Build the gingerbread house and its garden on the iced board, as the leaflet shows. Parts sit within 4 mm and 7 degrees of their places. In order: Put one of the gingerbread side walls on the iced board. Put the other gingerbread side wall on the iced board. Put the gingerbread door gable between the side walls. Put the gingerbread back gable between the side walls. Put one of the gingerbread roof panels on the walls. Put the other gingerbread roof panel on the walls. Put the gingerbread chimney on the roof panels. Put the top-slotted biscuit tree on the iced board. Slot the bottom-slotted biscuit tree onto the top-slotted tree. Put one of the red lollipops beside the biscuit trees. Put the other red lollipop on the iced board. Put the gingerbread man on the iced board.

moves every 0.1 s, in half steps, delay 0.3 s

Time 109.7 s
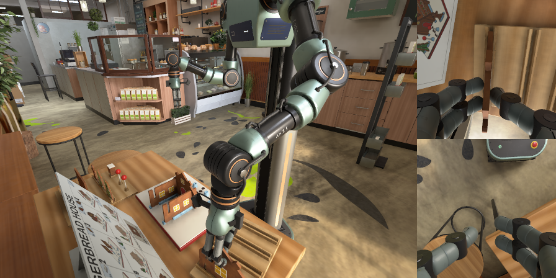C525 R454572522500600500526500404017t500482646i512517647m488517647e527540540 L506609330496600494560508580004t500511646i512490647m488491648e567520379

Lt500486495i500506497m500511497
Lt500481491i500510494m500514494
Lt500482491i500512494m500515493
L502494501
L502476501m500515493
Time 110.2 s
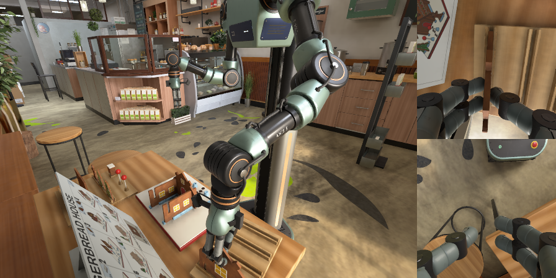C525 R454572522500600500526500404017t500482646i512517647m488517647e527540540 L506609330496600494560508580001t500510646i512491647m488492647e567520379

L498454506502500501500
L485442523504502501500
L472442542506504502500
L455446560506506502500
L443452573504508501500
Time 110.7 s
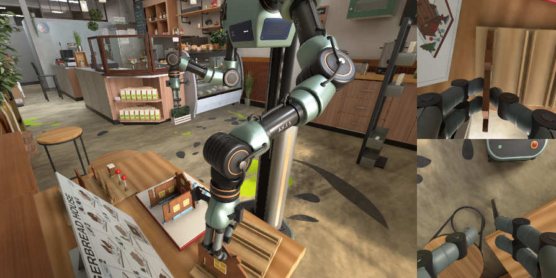C525 R454572522500600500526500404017t500482646i512517647m488517647e527540540 L504601331495600495560507580000t500509645i512492646m488492647e570517376

L439458581504508501500
L436460584504506501500
L436466582502506501500
L434470582500506500500
L431472585500508500500
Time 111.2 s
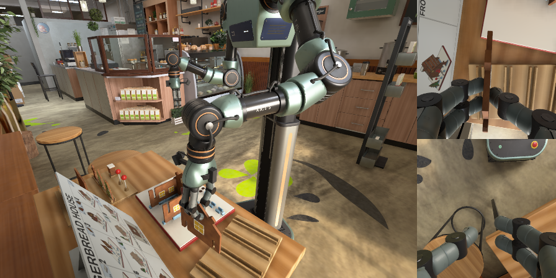C525 R454572522500600500526500404017t500482646i512517647m488517647e527540540 L489590350494600499565505576000t500509645i512492646m488492647e566522381

L431476585500508500500
L431480587498508499500
L432484583498506499500
L435492578496506499500
L441500571496508499500
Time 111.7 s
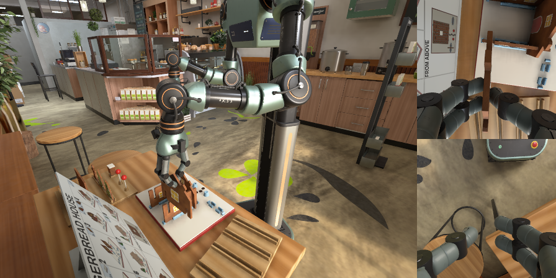C525 R454572522500600500526500404017t500482646i512517647m488517647e527540540 L471583372494600499570505571000t500509645i512492646m488492647e550531397

L461510552494508498500
L480518528494506500500
L492514512
hold
Lt500484492m500516492
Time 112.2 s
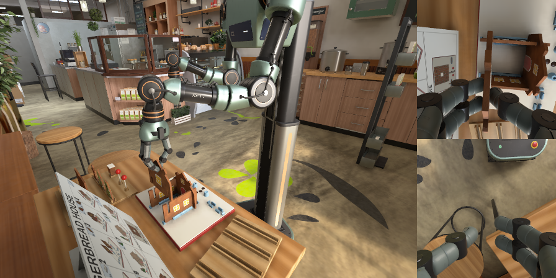C525 R454572523500600500526500404017t500482646i512517647m488517647e527540540 L458585387495600495574507567000t500509645i512492646m488492647e537534413

hold
hold
L499502498501500498500
L498508493499502496500
L499520496
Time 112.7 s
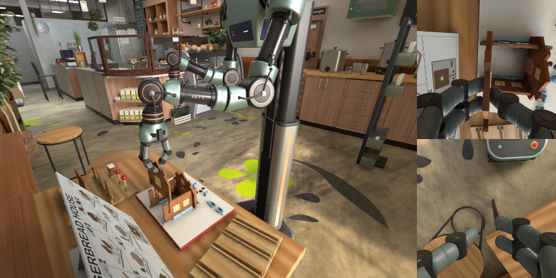C525 R454572522500600500526500404017t500482646i512517647m488517647e527540540 L457586388495600495574507566000t500509645i512492646m488492647e536534414

L500532500
L502538501
L502538501
L504540501
L501538502
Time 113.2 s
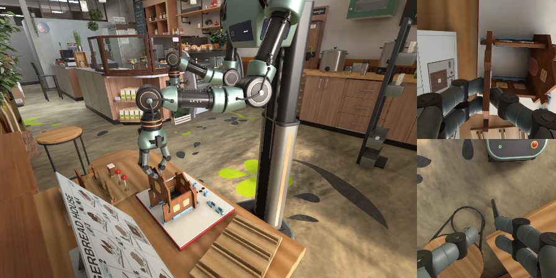C525 R454572522500600500526500404017t500482646i512517647m488517647e527540540 L457593386497600495575506566000t500509645i512492646m488492647e535534414

L501538502
L502536501
L502530501
L502522501500500500500
L502512501
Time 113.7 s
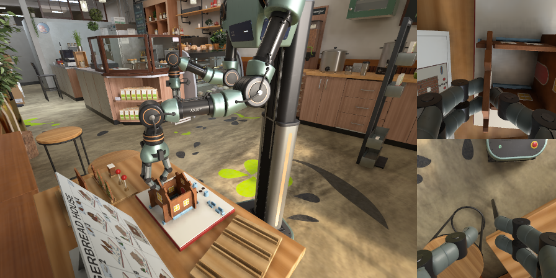C525 R454572522500600500526500404017t500482646i512517647m488517647e527540540 L457604387497600495575506566000t500509645i512492646m488492647e534534414

hold
hold
hold
Lt500492497i500506498m500508497
Lt500501500i500501500m500501500
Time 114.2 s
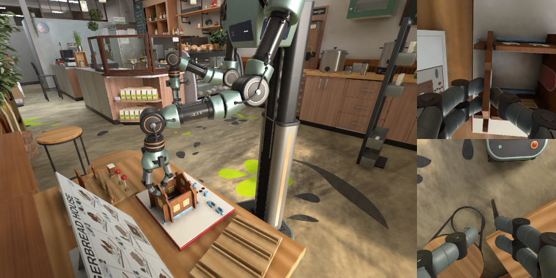C525 R454572522500600500526500404017t500482646i512517647m488517647e527540540 L457607386497600495575506566001t500510645i512492646m488492647e533533415

Lt500502500i500498500m500498500
Lt500502500i500497500m500497500
Lt500503499i500496499m500496499
Lt500506500i500493500m500492500
hold
Lm500495500
hold
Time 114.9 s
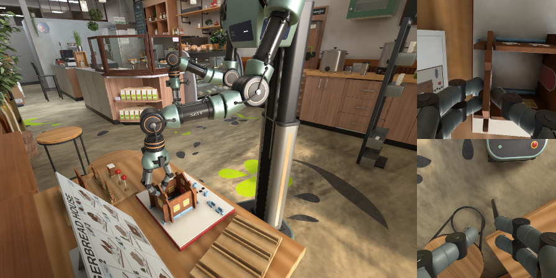C525 R454572522500600500526500404017t500482646i512517647m488517647e527540540 L457607386497600495575506566010t500514645i512487646m488488646e533533415

hold
L501486502
L503464503
L503450505
L501446504502498501500
L488456507503492503500
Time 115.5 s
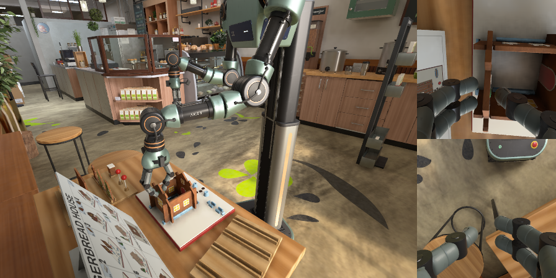C525 R454572522500600500526500404017t500482646i512517647m488517647e527540540 L457605387497600495575506566018t500518646i512483647m488483647e534534415

L470480512507486506500
L452496518508480508500
L438504520509474511500
L441506519509474511500
L454502516509478511500
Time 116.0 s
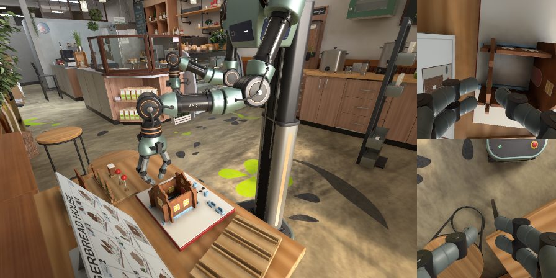C525 R454572522500600500526500404017t500482646i512517647m488517647e527540540 L452596389494600498570506571018t500518646i512483647m488483647e530532415

L474496512506488508500
hold
hold
hold
hold
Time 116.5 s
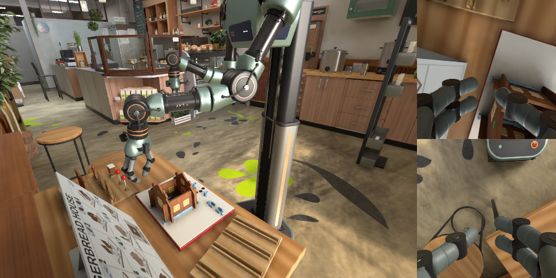C525 R454572523500600500526500404017t500482646i512517647m488517647e527540540 L440597393486599504556505583018t500518646i512483647m488483647e524529415

hold
B501501499
L502498501 B506504494
B515511485
B526519474
B536526464
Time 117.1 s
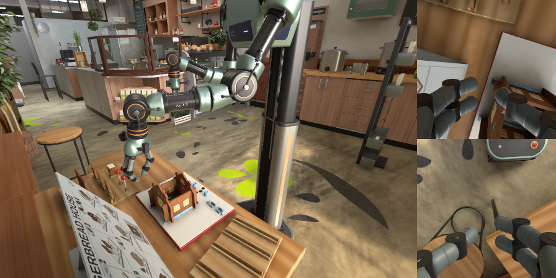C525 R454572523500600500526500403017t500482646i512517647m488517647e527540540 L440597393486599503556505583018t500518646i512483647m488483647e523529414

B544531456
B549535452
B551537449
B550535450
B548533452
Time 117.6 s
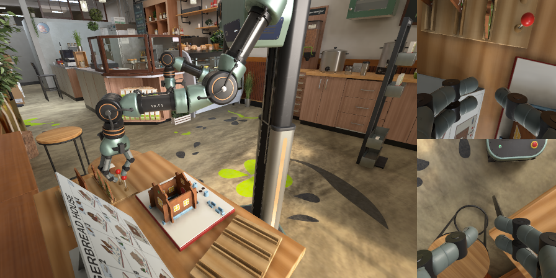C525 R444572519500600500514500401017t500482646i512517647m488517647e517540526 L414597392486599505566505575018t500518646i512483647m488483647e496529402

B544531456
B537526463
B528520472
B517512483
B506505493
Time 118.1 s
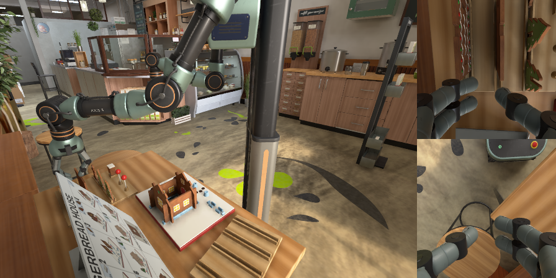C525 R429572516500600500497500400017t500482646i512517647m488517647e504540511 L377597396488599508578505563018t500518646i512483647m488483647e462529393

hold
hold
hold
hold
hold
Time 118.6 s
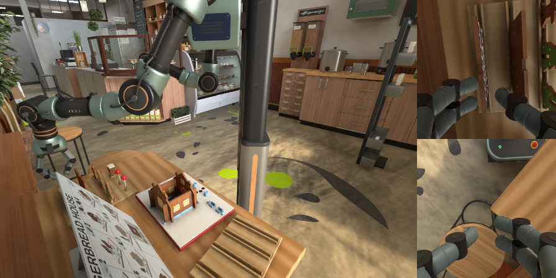C525 R426572516500600500492500400017t500482646i512517647m488517647e501540509 L369597399488599508581505559018t500518646i512483647m488483647e456530392

hold
hold
hold
hold
L498502502502494504500
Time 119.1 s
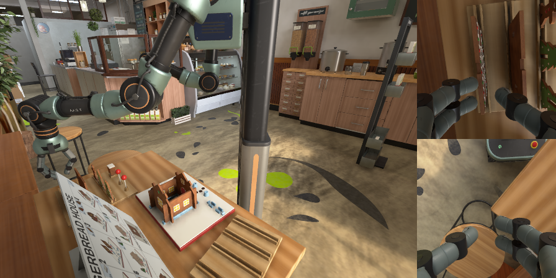C525 R425572516500600500492500400017t500482646i512517647m488517647e501540508 L368597399488599508581505559018t500518646i512483647m488483647e455529392

L490510501507488508500
L488516501509484511500
L488518501509482513500
L490520505509484511500
L494520504505490508500
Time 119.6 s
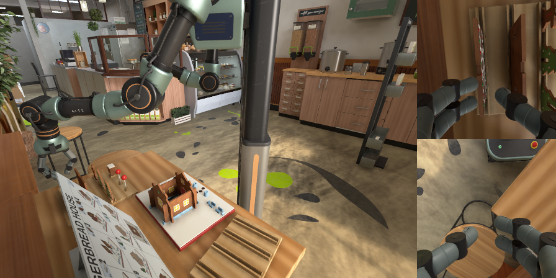C525 R426572516500600500492500400017t500482646i512517647m488517647e501540508 L367598399484598510577506564018t500518646i512483647m488483647e456530391

L498512502
hold
hold
hold
hold
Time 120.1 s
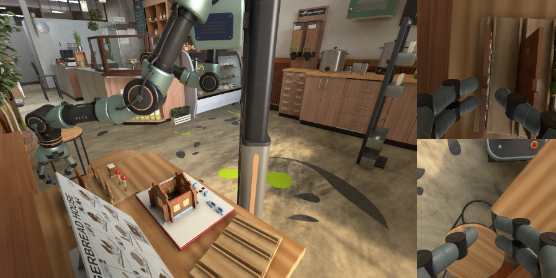C525 R426572516500600500492500400017t500482646i512517647m488517647e501540508 L365603400476596513570508571018t500518646i512483647m488483647e457530391

hold
hold
L502498500
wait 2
L498516502502498500500
L494534504
L490542507
L490538507500500500500
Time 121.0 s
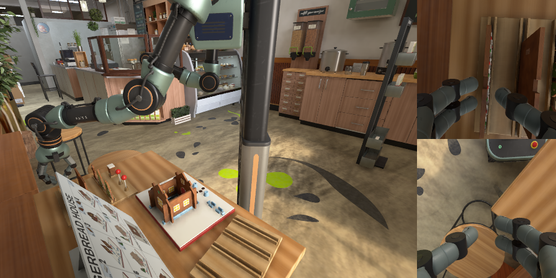C525 R426572516500600500492500400017t500482646i512517647m488517647e501540508 L365603400476596513570508571018t500518646i512483647m488483647e457530391

L496520504
L500506502
hold
hold
Lt500495500i500504500m500504500
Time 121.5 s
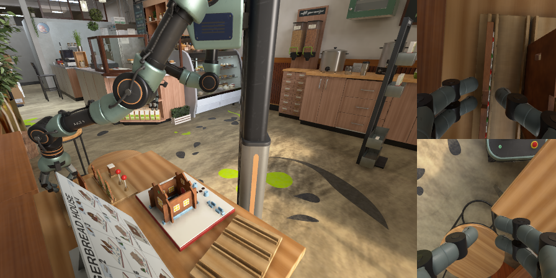C525 R426572516500600500492500400017t500482646i512517647m488517647e501540508 L363613401477596513569507572018t500518646i512483647m488483647e451526392

Lt500494500i500505500m500505500
Lt500494500i500505500m500505500
L502496500t500494500i500505500m500505500
Lt500494500i500505500m500505500
Lt500494500i500505500m500505500
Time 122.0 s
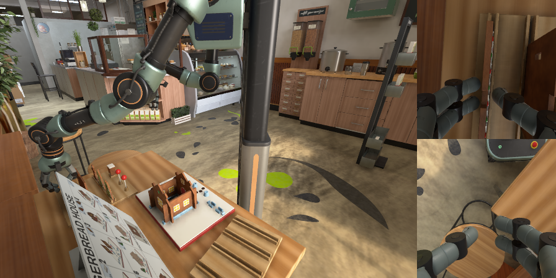C525 R426572516500600500492500400017t500482646i512517647m488517647e501540508 L363613401477596513569507572009t500513646i512487647m488487647e450526392

Lt500498499i500501499m500501499
Lt500491495i500507497m500506497
Lt500484491i500513494m500512494
Lt500479488i500517492m500517492
R504500502 L502494500
R521508510500500504500 L502474500502500500500
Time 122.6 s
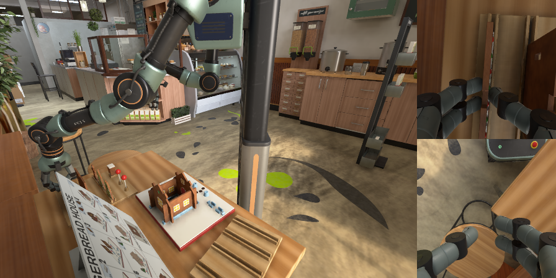C525 R426572516500600500492500400017t500482646i512517647m488517647e501540508 L363613401477596513569507572002t500509646i512490647m488490646e451526392

R544514523501500508500 L504452500502498498500
R571516535499500508500 L508424503506496494500
R588512545498500506500 L517408509511492487500
R594502551500500502500 L529402514513488485500
R594492549500500498500 L542406521515488483500
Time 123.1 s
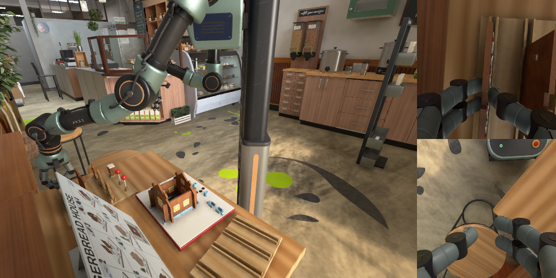C525 R432574519497600500492500400017t500482646i512517647m488517647e512540516 L363606401478596514569505572000t500508645i512490646m488490646e454528391

R584488544500500494500 L552422526519488483500
R575486538500500494500 L561436531521486484500
R558488526500500494500 L573458538521486484500
R544490519 L586472546523484486500
R523494510 L592490551523484486500
